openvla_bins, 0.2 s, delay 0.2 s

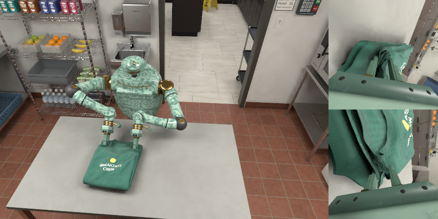R -401 233 1582, -12 99 -11, -12 -12 -99, 30. L -196 256 1561, -11 99 -11, -12 -12 -99, 30. Base. Camera 1297, 0 -75 -66

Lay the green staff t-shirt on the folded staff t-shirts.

130 118 138 132 129 127 70 130 118 138 131 129 127 76 128 128 128
